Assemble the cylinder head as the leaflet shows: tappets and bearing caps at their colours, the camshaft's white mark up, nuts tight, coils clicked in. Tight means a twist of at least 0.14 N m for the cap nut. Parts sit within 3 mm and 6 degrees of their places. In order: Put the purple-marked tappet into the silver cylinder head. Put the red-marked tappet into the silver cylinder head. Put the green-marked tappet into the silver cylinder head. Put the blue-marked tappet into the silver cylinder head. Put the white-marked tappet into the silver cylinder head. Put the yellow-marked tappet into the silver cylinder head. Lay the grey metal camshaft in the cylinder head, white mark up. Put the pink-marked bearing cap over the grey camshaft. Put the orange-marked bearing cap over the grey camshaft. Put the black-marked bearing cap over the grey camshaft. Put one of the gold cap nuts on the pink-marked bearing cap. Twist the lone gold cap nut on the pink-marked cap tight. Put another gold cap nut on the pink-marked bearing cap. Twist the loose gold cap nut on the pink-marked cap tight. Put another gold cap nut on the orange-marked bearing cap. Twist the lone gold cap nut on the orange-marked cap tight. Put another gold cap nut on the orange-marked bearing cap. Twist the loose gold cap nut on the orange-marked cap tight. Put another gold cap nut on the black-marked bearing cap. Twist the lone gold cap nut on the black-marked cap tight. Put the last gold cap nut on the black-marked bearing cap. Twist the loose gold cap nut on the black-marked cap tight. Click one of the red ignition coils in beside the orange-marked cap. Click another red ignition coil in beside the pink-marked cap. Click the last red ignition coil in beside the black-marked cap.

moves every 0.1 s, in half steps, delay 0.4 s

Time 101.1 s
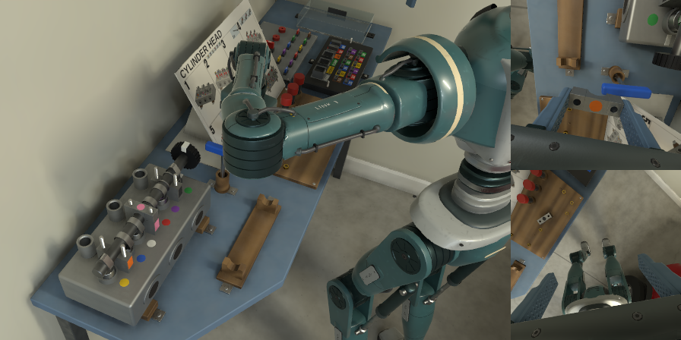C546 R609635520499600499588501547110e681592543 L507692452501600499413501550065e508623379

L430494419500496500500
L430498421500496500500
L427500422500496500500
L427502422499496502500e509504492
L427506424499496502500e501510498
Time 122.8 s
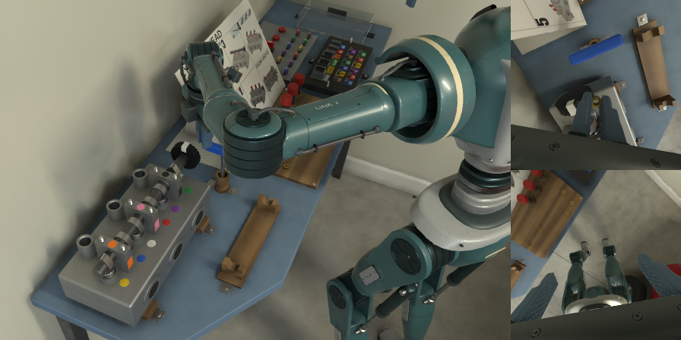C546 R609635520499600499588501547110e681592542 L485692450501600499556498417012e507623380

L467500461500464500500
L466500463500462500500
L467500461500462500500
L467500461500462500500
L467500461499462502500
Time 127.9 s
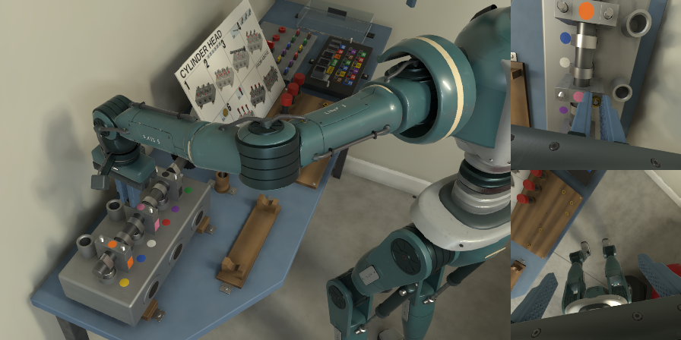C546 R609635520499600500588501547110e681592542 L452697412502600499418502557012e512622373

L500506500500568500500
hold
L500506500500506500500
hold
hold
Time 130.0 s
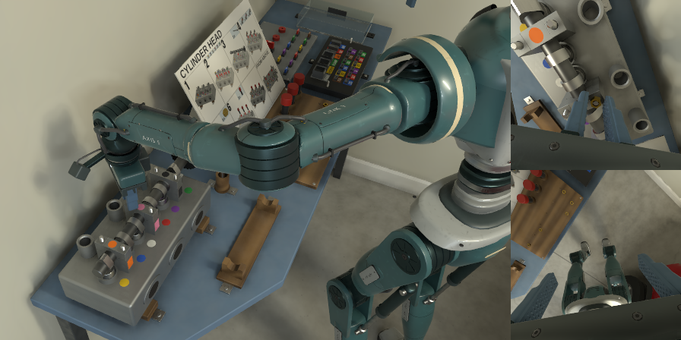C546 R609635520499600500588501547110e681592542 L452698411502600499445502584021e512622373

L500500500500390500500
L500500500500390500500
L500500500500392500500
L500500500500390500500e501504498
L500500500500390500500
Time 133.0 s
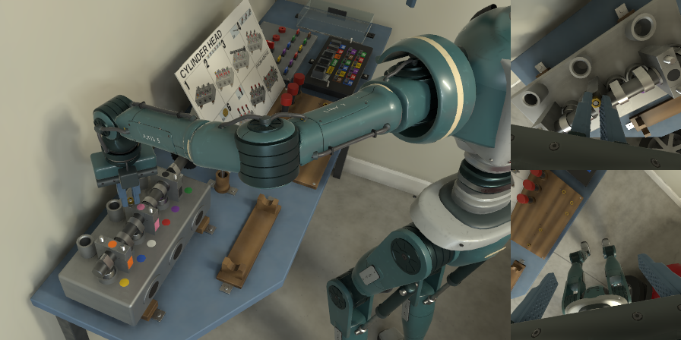C546 R609635520499600499588501547110e681592542 L452698412501600499593499536012e512621374

L498500499500610500500
L498500499500610500500e501506498
L498500499500608500500
L498500499500610500500
L498500499500610500500
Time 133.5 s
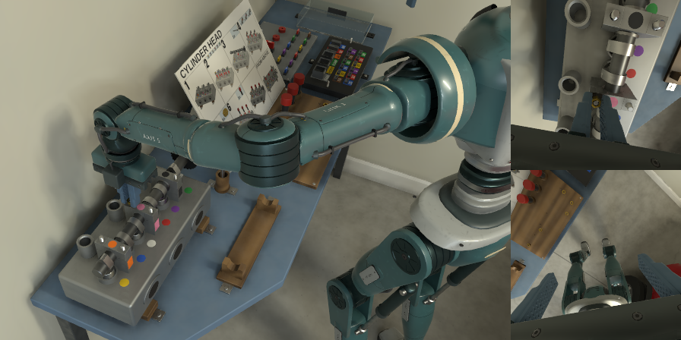C546 R609635520499600499588501547110e681592542 L452698412501600499586498450012e512621374

L498500499500610500500
L498500499500608500500
L498500499500608500500
L497500501500610500500e501508498
L497500501500610500500
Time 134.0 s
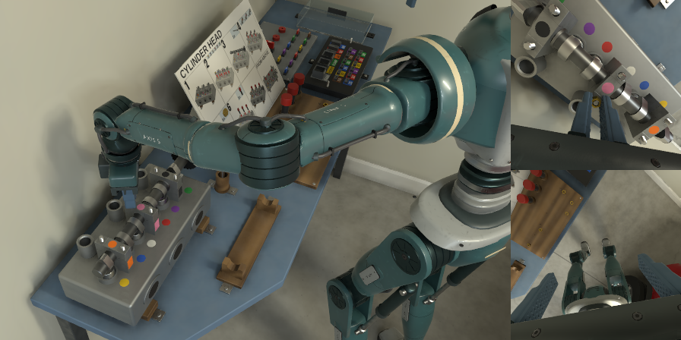C546 R609635520499600499588501547110e681592542 L452698412501600499503499400012e512621373

L497500501500610500500
L497500501500610500500
L497500501500610500500
L499500502500610500500
L499500502500610500500
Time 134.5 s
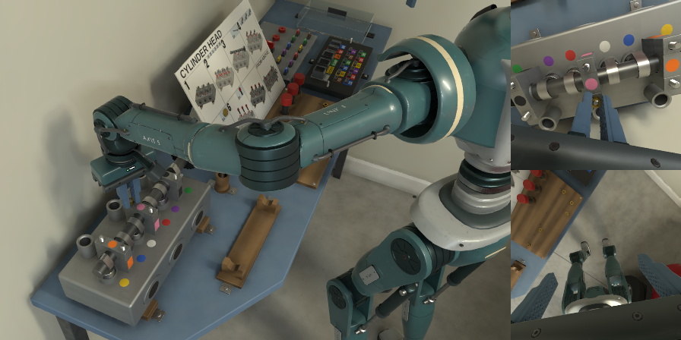C546 R609635520499600500588501547110e681592542 L452698411502600499418501443012e512622373

L499500502500610500500
L499500502500610500500
L500500500500610500500e498506499
L500500500502610501500
L500498500502610501500
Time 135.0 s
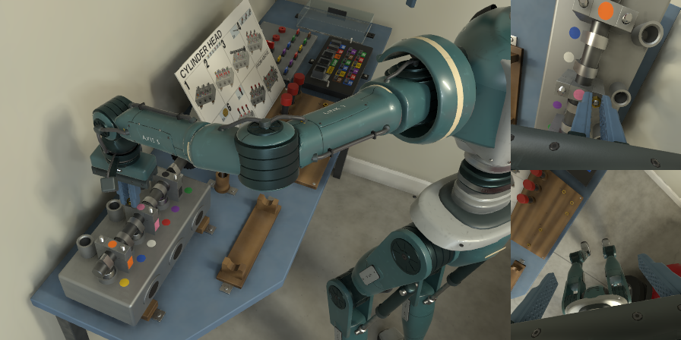C546 R609635520499600500588501547110e681592542 L452698411502600499408502539012e512622374

L500498500500602500500
L500498500500564500500
L500498500500524500500
hold
hold
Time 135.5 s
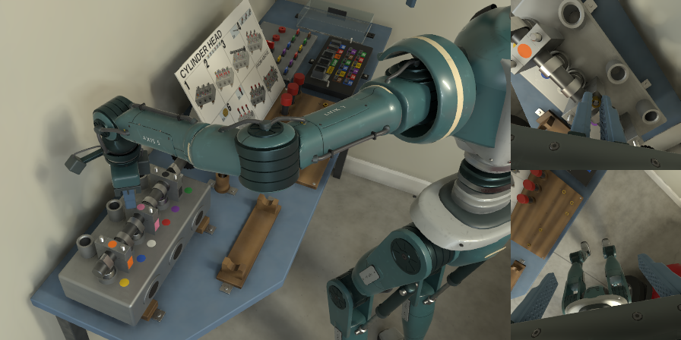C546 R609635520499600500588501547110e681592542 L452698412501600499484501599012e512622373

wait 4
L500496500
hold
hold
L500496500500500500510
L500496500500500500509
hold
hold
L500502500500476500500
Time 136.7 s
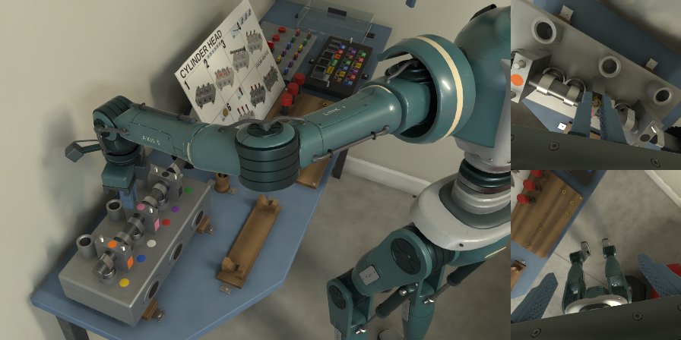C546 R609635520500600500588501547110e681592542 L452698412501600499513501599012e512622373

L500502500500434500500
L500500500500402500500
L500500500500392500500e501504498
L500500500500390500500
L500500500500390500500
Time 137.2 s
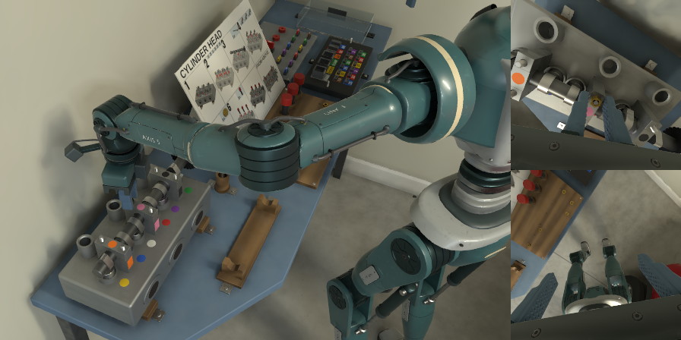C546 R609635520499600500588501547110e681592542 L452697412501600499506501600021e512622373

L500500500500390500500
L500500500500390500500
L500500500500390500500
L500500500500390500500
L500500500500390500500e501504498
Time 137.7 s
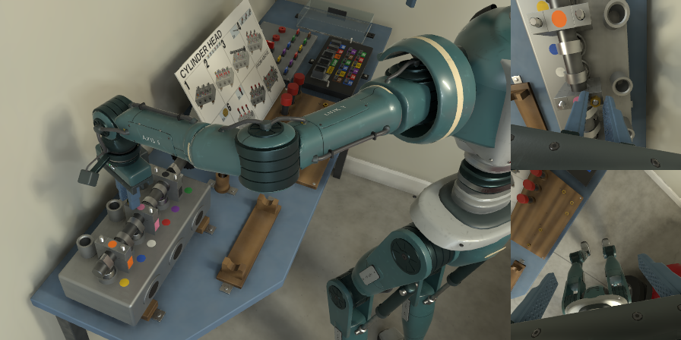C546 R609635520499600499588501547110e681592542 L452697411501600499422502563021e512622373

L500500500500390500500
L500500500500390500500
L500500500500390500500
L499500502500390500500
L502500501500390500500
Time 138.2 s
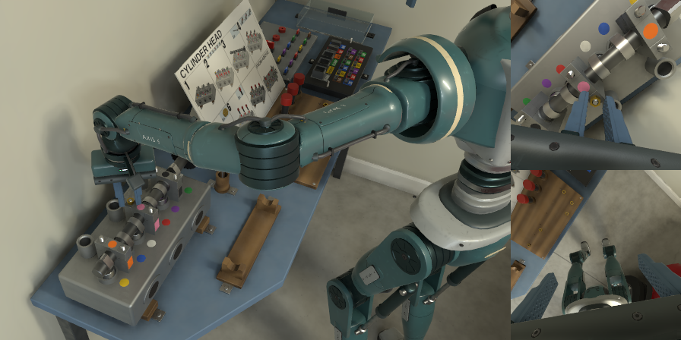C546 R609635520499600500588501547110e681592542 L452697411501600499405501468021e512622373

L500500500500390500500
L500500500500390500500
L500500500500390500500e501504498
L500500500500390500500
L500500500500392500500
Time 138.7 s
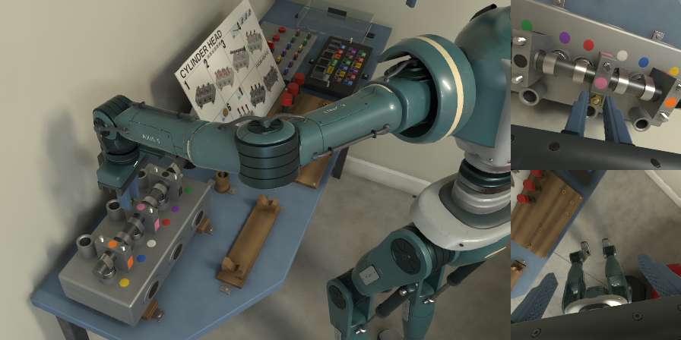C546 R609635520499600500588501547110e681592542 L452698412501600499477499403021e512621374

L500500500500390500500
L500500500500390500500
L500500500500390500500
L500500500500390500500
L500500500500392500500e501504498
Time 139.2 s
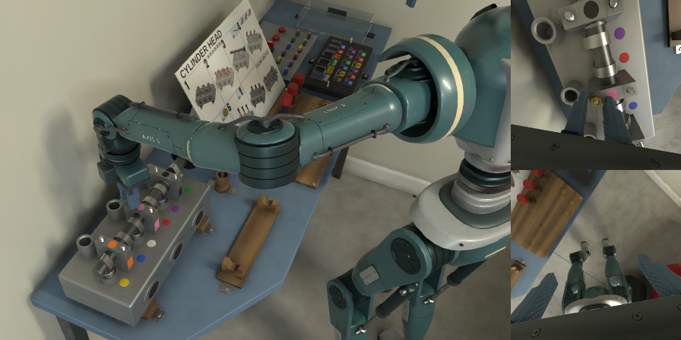C546 R609635520499600500588501547110e681592542 L452698411502600499570498428021e512621374

L500500500500414500500
L500500500500456500500
hold
hold
L500500500499500502479
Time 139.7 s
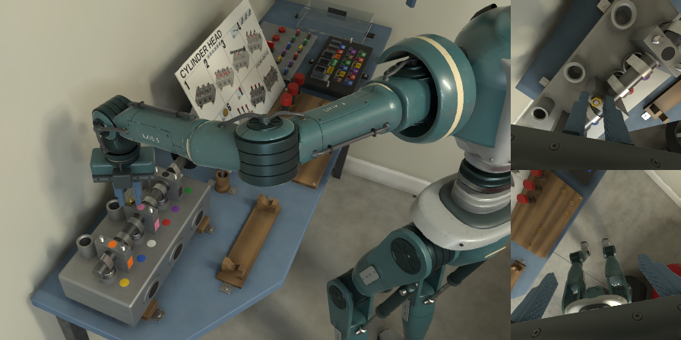C546 R609635520499600499588501547110e681592542 L452698412502600499598498520021e512621374

hold
hold
hold
hold
hold
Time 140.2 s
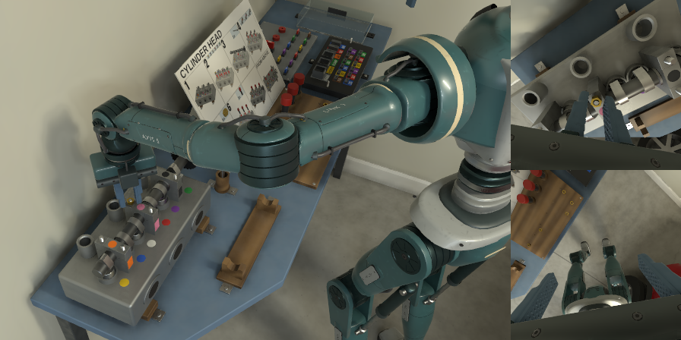C546 R609635520499600499588501547110e681592542 L452698412501600499592499539019e512621374

L500498500500524500500
L500498500500568500500
L500498500500598500500
L500498500500608500500
L498498499500610500500
L498498499500610500500
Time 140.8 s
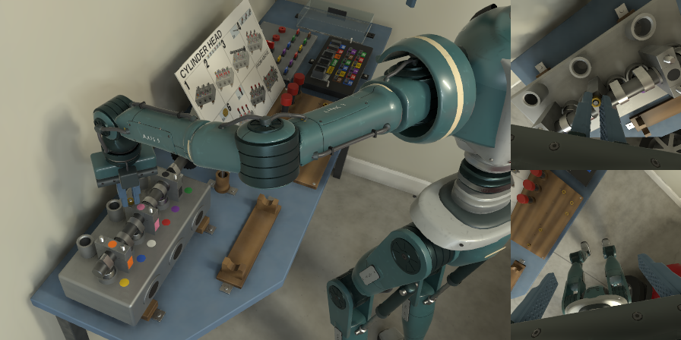C546 R609635520499600500588501547110e681592542 L452698412501600499594499533012e512621374

L498498499500610500500
L498498499500610500500e501506498
L498498499500610500500
L498498499500610500500
L498498499500610500500
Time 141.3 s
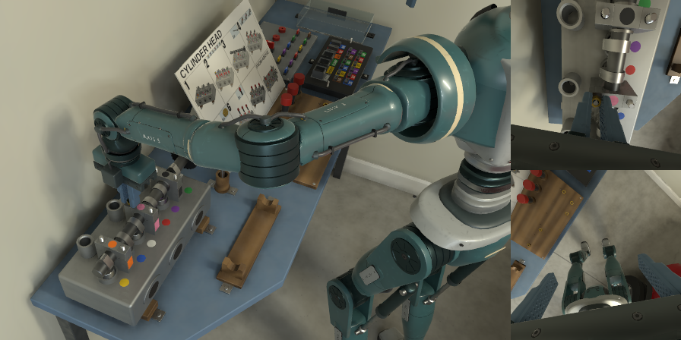C546 R609635520499600499588501547110e681592542 L452698412501600499581498441012e512621374

L498498499500610500500
L498498499500608500500
L498498499500610500500
L498498499500610500500e501506498
L498498499500610500500
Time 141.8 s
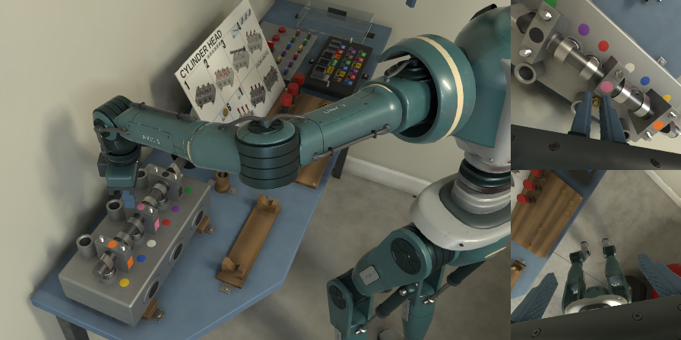C546 R609635520499600499588501547110e681592542 L452698412502600499493499400012e512621374

L500498500500610500500
L500498500500610500500
L500498500502610501500
L500498500502610501500
L500498500500610500500
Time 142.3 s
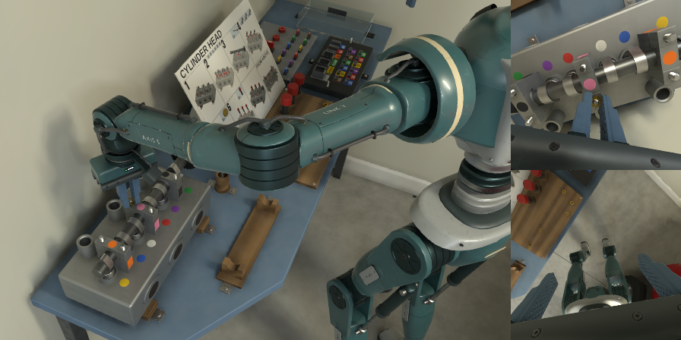C546 R609635520499600500588501547110e681592542 L452698412502600499412501452012e512622373

L500498500500610500500e501506498
L500498500500610500500
L500498500500610500500
L500498500500610500500
L500498500500610500500
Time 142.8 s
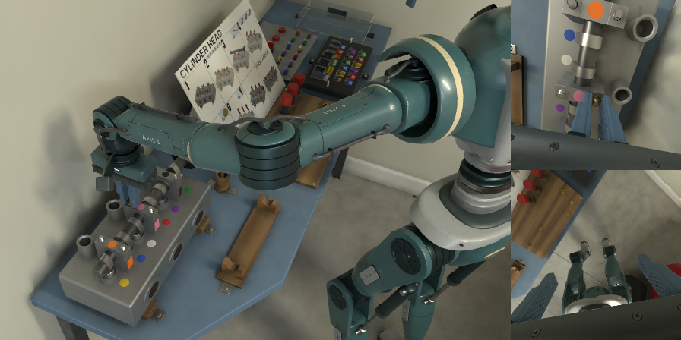C546 R609635520499600500588501547110e681592542 L452698412502600499412502548012e512622373

L500498500500586500500
L500498500500544500500
hold
hold
L500498500500498500510
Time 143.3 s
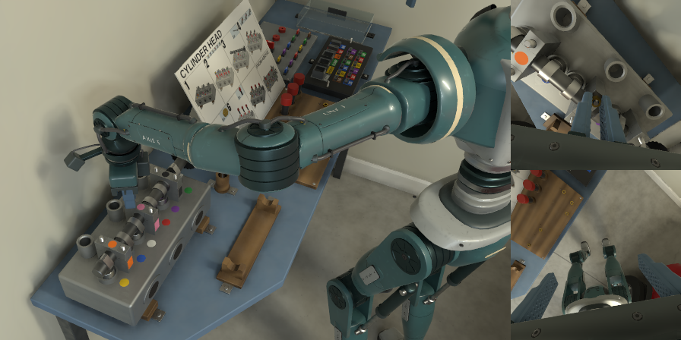C546 R609635520499600499588501547110e681592542 L452698412502600499494501600012e512622373

L500498500500498500509
L500498500500500500500
hold
L500500500500492500500
L500500500500456500500
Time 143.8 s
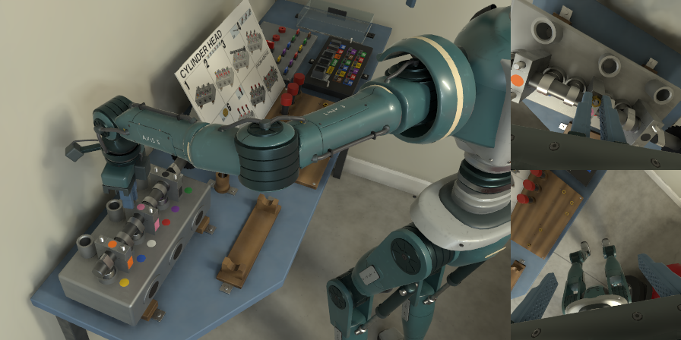C546 R609635520499600500588501547110e681592542 L452698412502600499513501599013e512622373

L500500500500416500500
L500500500500394500500e501504498
L500500500500390500500
L500500500500390500500
L500500500500390500500
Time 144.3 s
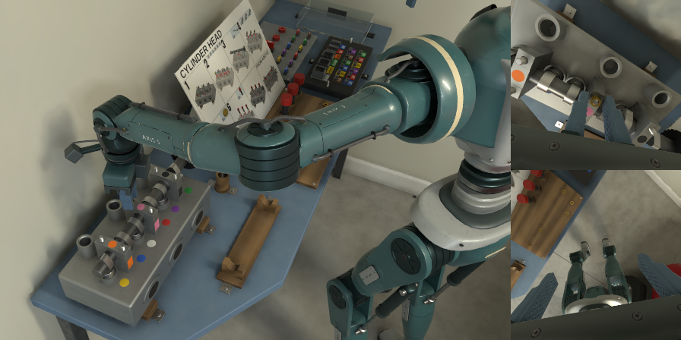C546 R609635520499600500588501547110e681592542 L452697412501600499500501600021e512622373

L500500500500390500500
L500500500500390500500
L500500500500392500500
L500500500500392500500e501504498
L500500500500390500500
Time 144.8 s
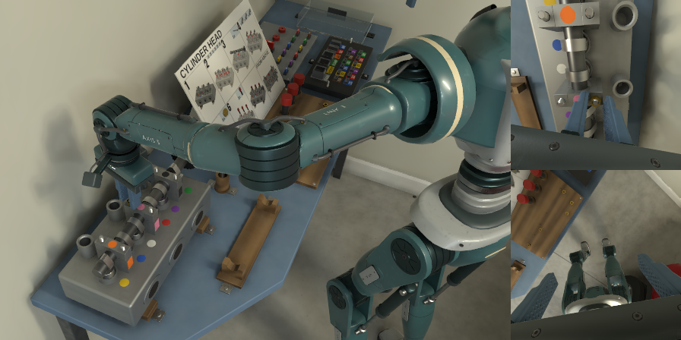C546 R609635520499600499588501547110e681592542 L452697412501600499417502555021e512622373

L500500500500390500500
L500500500500390500500
L500500500500390500500
L500500500500390500500
L500500500500390500500
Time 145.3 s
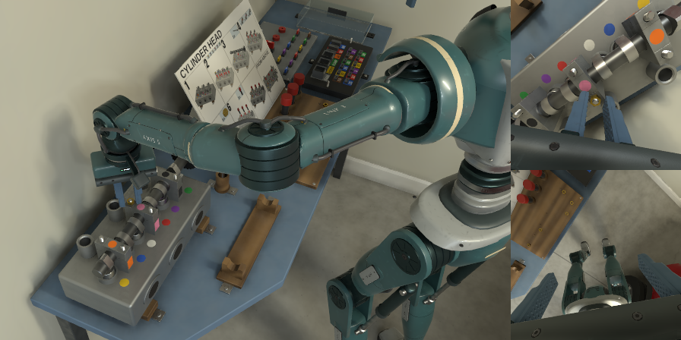C546 R609635520499600499588501547110e681592542 L452697412501600499409501459021e512622373

L500500500500390500500e501504498
L500500500500390500500
L500500500500392500500
L500500500500392500500
L499500502500390500500
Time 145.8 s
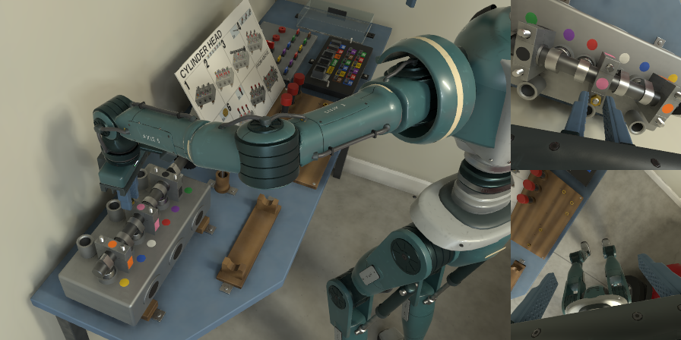C546 R609635520499600500588501547110e681592542 L452697411501600499486499401021e512621374

L500500500500390500500
L500500500500390500500
L500500500500390500500
L500500500500390500500e501504498
L500500500500398500500
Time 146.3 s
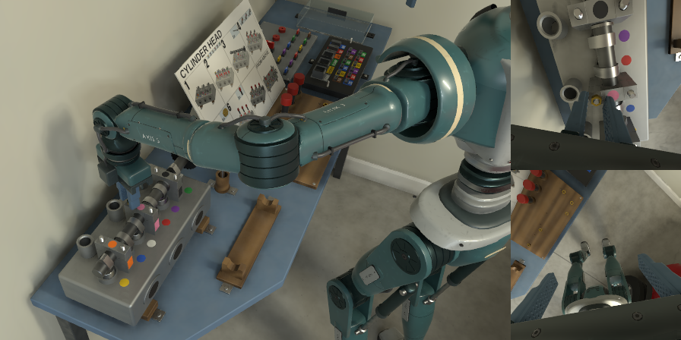C546 R609635520499600500588501547110e681592542 L452697412501600499576498435021e512621374

L500500500500436500500
L500500500500476500500
hold
L500500500500500500479
hold
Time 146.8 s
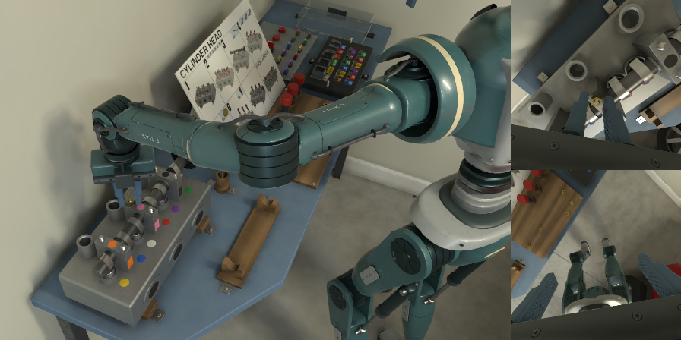C546 R609635520499600500588501547110e681592542 L452697412502600499596498528021e512621374

hold
hold
L500500500499508502500
L500500500499544502500
L500500500500584500500
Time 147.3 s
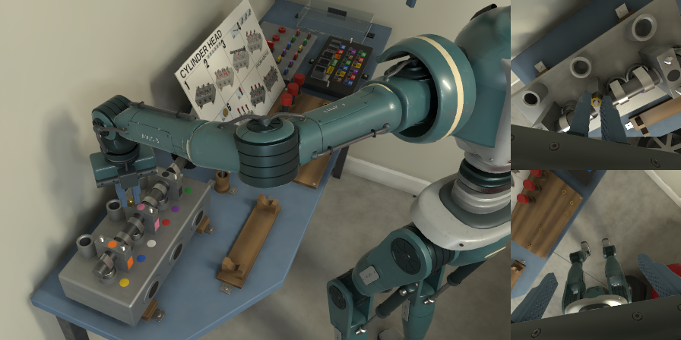C546 R609635520499600499588501547110e681592542 L452697412502600499592498538013e512621374

L500500500500606500500
L498500499500610500500
L498500499500610500500
L498500499500610500500
L498500499500610500500e501506498
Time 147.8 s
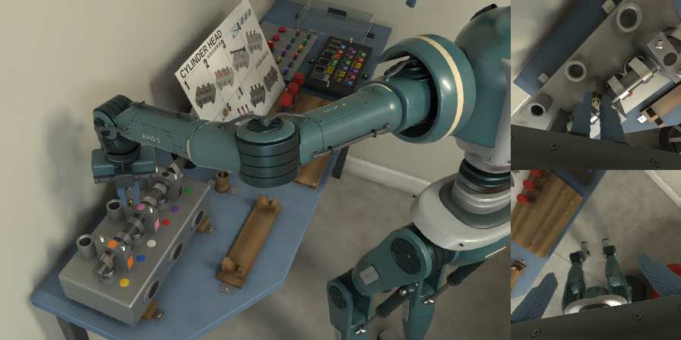C546 R609635520499600499588501547110e681592542 L452697412501600499600499508012e512621374

L498498499500610500500
L498498499500610500500
L498498499500610500500
L498498499500608500500
L498498499500608500500
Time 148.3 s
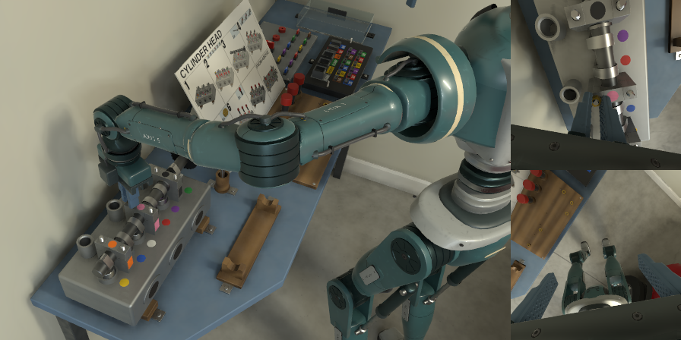C546 R609635520499600499588501547110e681592542 L452698412501600499560498420012e512621374

L498498499500610500500
L498498499500610500500e498508499
L498498499500610500500
L498498499500608500500
L500498500500610500500
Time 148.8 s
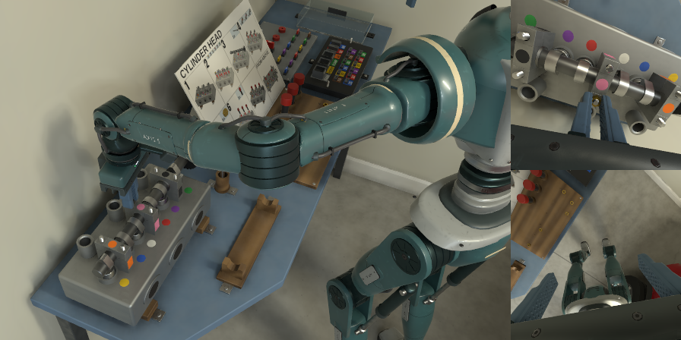C546 R609635520499600500588501547110e681592542 L452698412501600499465499406012e512621373

L499498502500610500500
L500498500500610500500
L500498500500608500500
L500498500500608500500
L500498500500610500500e501508496
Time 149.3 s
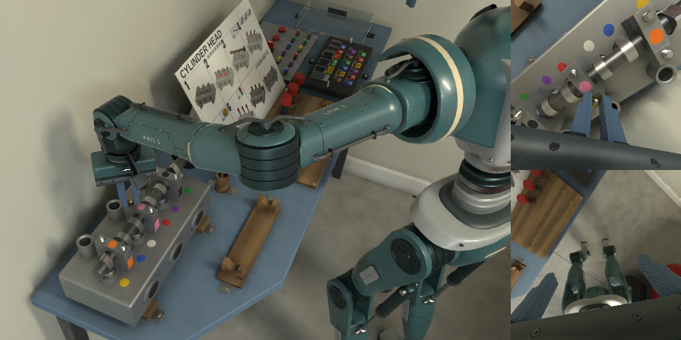C546 R609635520499600500588501547110e681592542 L452698411501600499402501480012e512622373

L500498500500612500500
L500498500500610500500
L500498500500610500500
L500498500500602500500
L500498500500566500500
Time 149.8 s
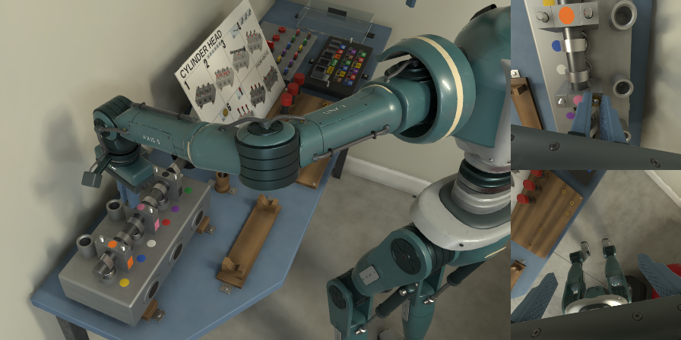C546 R609635520499600499588501547110e681592542 L452698411501600499431502572012e512622373

hold
hold
hold
L500498500500500500510
L500498500500500500509
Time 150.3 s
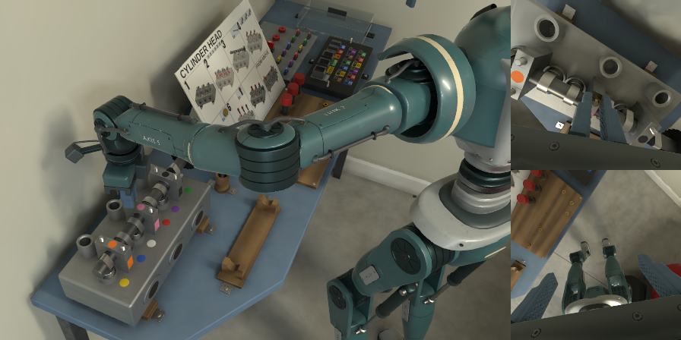C546 R609635520499600499588501547110e681592542 L452698412501600499511501599012e512622373

hold
hold
L500500500501476498500
L500500500500434500500
L500500500500402500500
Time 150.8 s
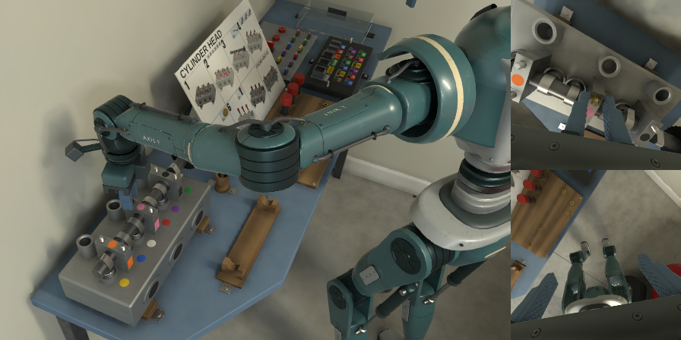C546 R609635520499600499588501547110e681592542 L452697412501600499513501599021e512622373

L500500500500392500500
L500500500500390500500e501504498
L500500500500390500500
L500500500500390500500
L500500500500390500500
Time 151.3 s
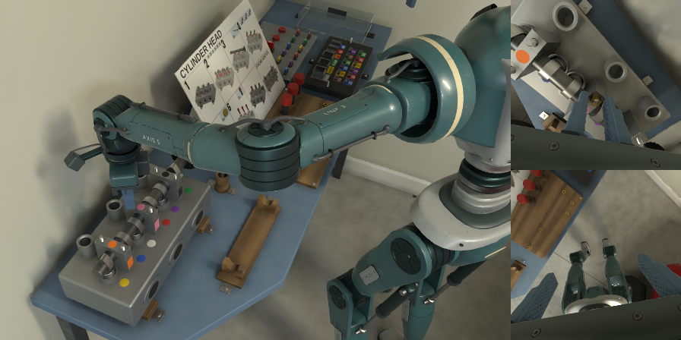C546 R609635520499600500588501547110e681592542 L452697412501600499472501596021e512622373

L500500500500390500500
L500500500500390500500
L500500500500390500500
L500500500500390500500
L500500500500390500500e498508499
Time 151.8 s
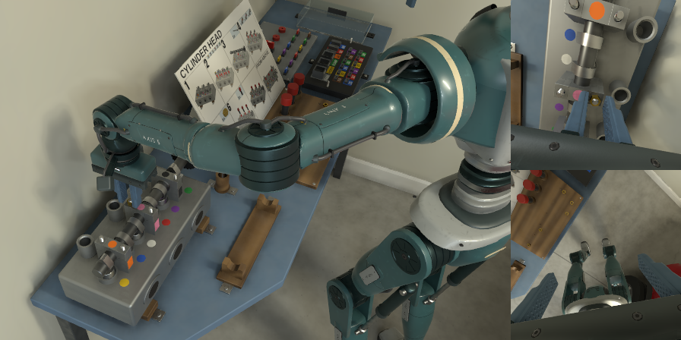C546 R609635520499600499588501547110e681592542 L452697412501600499404501528021e512622373

L500500500500390500500
L500500500500392500500
L502500501500390500500
L500500500500390500500
L500500500500390500500
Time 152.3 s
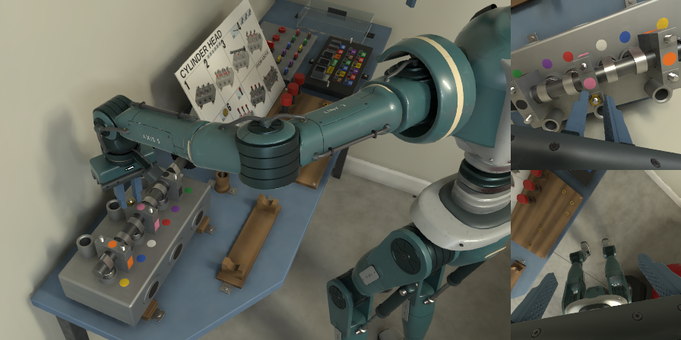C546 R609635520499600500588501547110e681592542 L452697411501600499426500433021e512622373

L500500500500390500500
L499500502502390501500
L500500500500392500500
L501500498500390500500
L500500500500390500500e501504498
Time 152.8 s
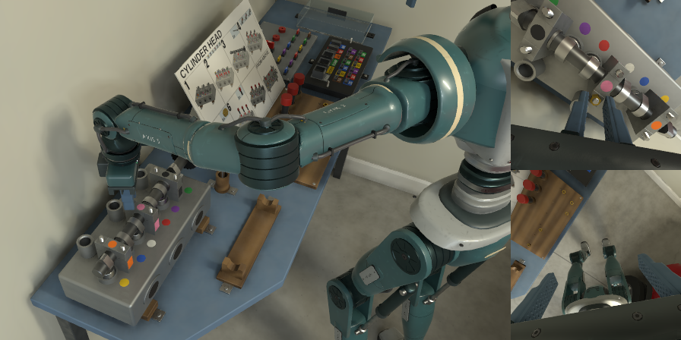C546 R609635520499600500588501547110e681592542 L452697411501600499516498401021e512621374

L500500500500390500500
L500500500500390500500
L500500500500392500500
L500500500500414500500
L500500500500456500500
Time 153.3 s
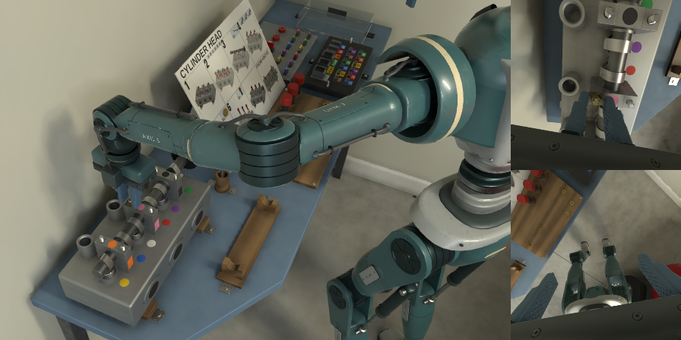C546 R609635520499600500588501547110e681592542 L452697411501600499592498461021e512621374

hold
hold
L500500500500500500479
hold
hold
